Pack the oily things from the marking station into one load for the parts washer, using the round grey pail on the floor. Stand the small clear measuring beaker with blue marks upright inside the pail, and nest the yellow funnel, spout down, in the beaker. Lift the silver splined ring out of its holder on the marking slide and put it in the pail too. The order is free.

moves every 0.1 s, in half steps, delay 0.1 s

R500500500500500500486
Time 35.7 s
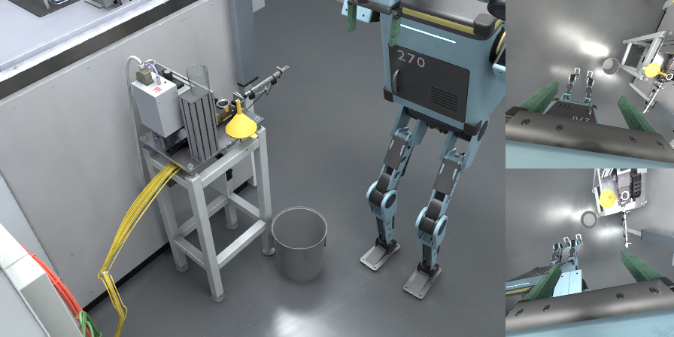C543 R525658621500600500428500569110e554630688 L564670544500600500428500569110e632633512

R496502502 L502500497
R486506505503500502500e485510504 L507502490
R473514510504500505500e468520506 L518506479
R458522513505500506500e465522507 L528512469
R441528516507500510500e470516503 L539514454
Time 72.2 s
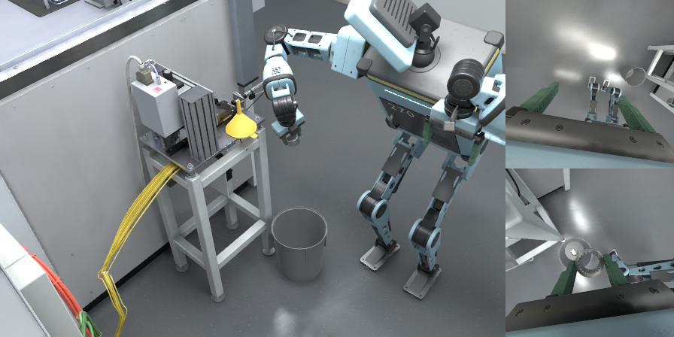C543 R516821626513594532586473543049e508747683 L607725493500600500428500569110e671707467

R529590477505532516500
R528592476504532518500
R527594477501532518500
R525592479501530518500
R523588479501528518500
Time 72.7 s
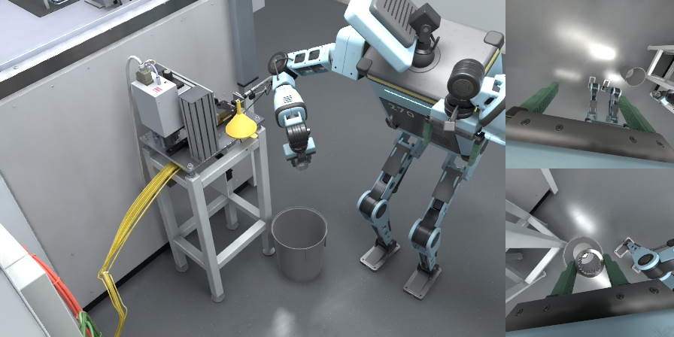C543 R524847620508594533598487513049e511771676 L607725493500600500428500569110e671707467

R519576481499524514500
R515560483499518512500
R510540490498512509500
R506524495500508507500
R502512497
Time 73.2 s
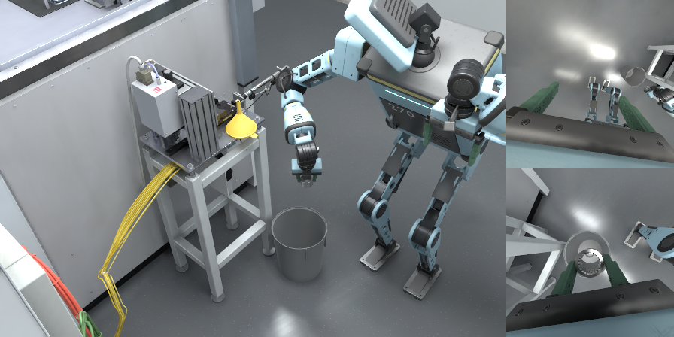C543 R528865616502595532600500495049e518787670 L607725493500600500428500569110e671707467

hold
R500498500
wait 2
R500504500 L500506500
R502514501e500514500 L500516500e498516499
R502526501e497526500 L500528500e498528496
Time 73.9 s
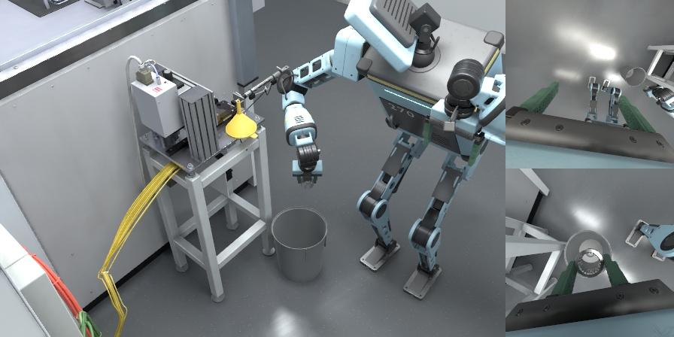C543 R528866616502595532600500494049e519788670 L607726493500600500428500569110e671709467

R502534501e497536500 L498536499501500498500e496538495
R500542500501500498500e498542499 L498544499e496544495
R500552500e502546497 L500554500e499550492
R500550500e502542497 L500550500e500546493
R501542498e500538500 L501544498e499542494
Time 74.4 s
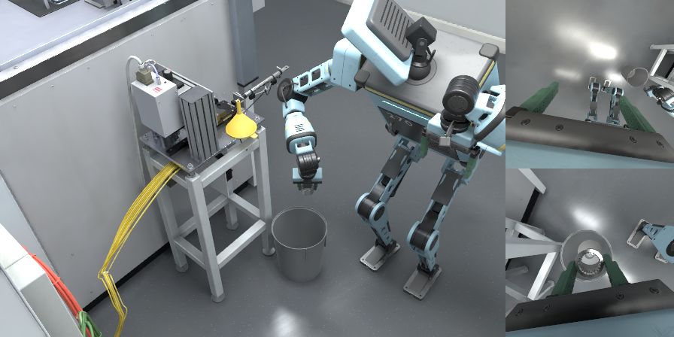C543 R529878616503594533600499494049e519800669 L607739493501600501428500569110e670721465

R500540500e498538499 L500540500e498542493
R498538499e497538500 L498538499e496540495
R500538500e497538500 L498540499e496540495
R500536500e497538500 L500540500e498540493
R500538500e496538499 L500540500e498540493
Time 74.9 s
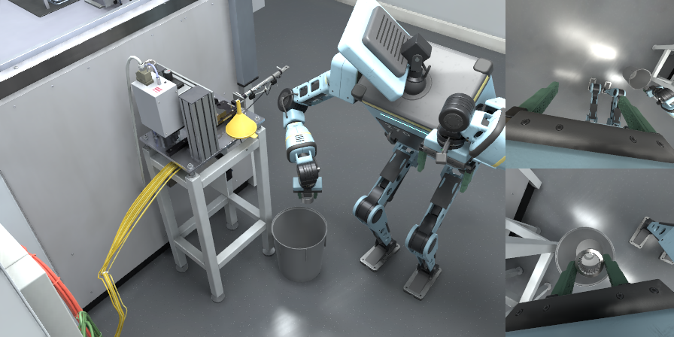C543 R529889616502595533600499495049e518808669 L607749492501600501428500569110e669730464

R500538500e496538499 L500538500e495540494
R498540499e496540499 L500540500e496542492
R498540499e496540499 L500540500e496542492
R500536500e494540501 L500538500e495540494
R500538500e494540501 L500538500e495540494
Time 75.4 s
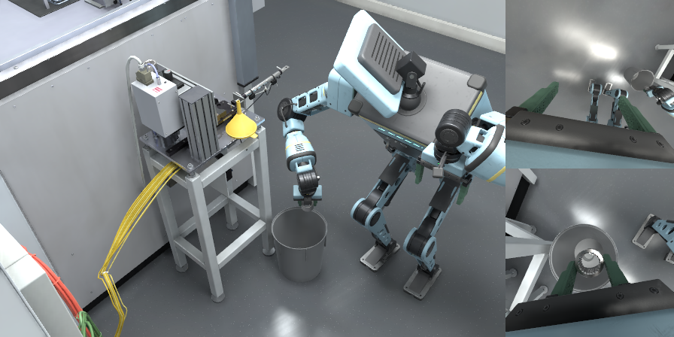C543 R529900616503595533600499495049e517819669 L607760492501600501428500569110e668741462

R500540500e496542499 L500542500e496542492
R498538499e496540499 L500540500e498540493
R500536500e494538501 L502536501e498538493
R500536500e494538501 L502534501e496538495
R498534499e494538501 L502534501e495538494
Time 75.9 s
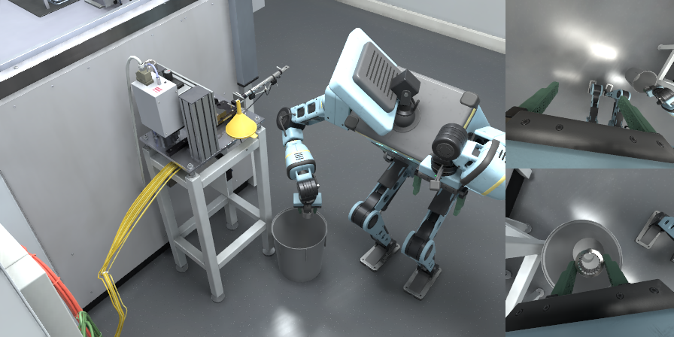C543 R529911616502595532600499495049e516830669 L607771493500600501428500569110e667752460

R498526499499500502500e492534501 L502528501e494534495
R498516499e493526502 L502516501499500502500e497524498
hold
L502500501
hold
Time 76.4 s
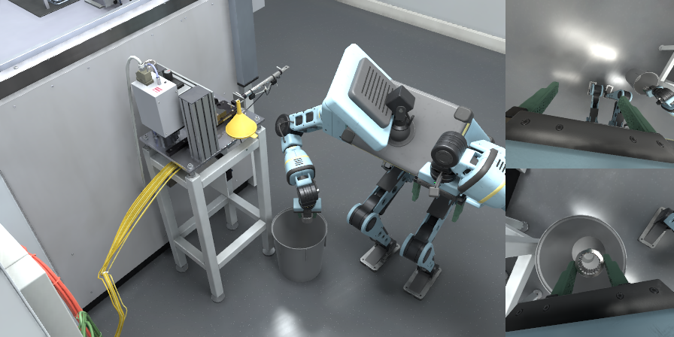C543 R528916616502595532600500495049e514838669 L607776493500600500428500569110e666759459

hold
hold
R500510503 L500502500
R499522504
R497540510
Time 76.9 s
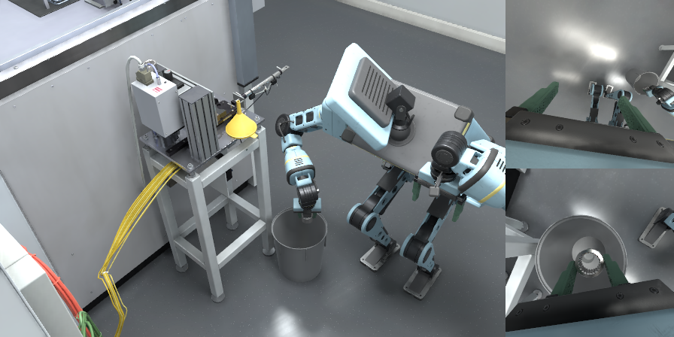C543 R528918616502595532600500495049e515838669 L607777493500600500428500569110e666759459

R495556514500498500500
R494576518
R491590523500498500500
R490598527500496500500
R491602528
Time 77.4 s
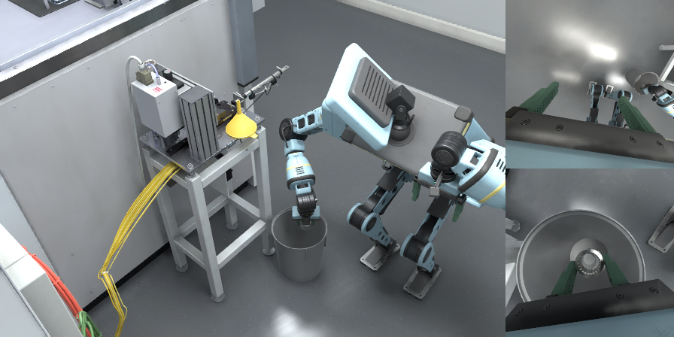C543 R526938621502595532600500496049e520845667 L607777493500600500428500569110e666759459

R491602526500496500500
R491600526
R491598523499498502500
R491594518499498502500
R494590515
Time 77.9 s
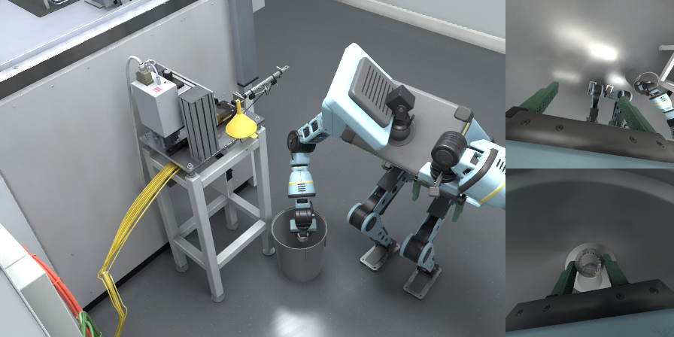C543 R524964628501595532600500499049e527854660 L607777493500600500428500569110e666759459

R494584511
R496574505
R496564502
R497554500
R500544500
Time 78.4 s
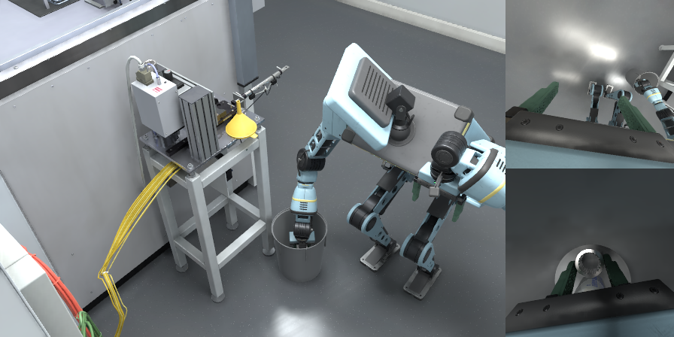C543 R523988630500595532600500500049e536866639 L607777493500600500428500569110e666759459

R500532500
R500522500
R500512500
R500508500
hold
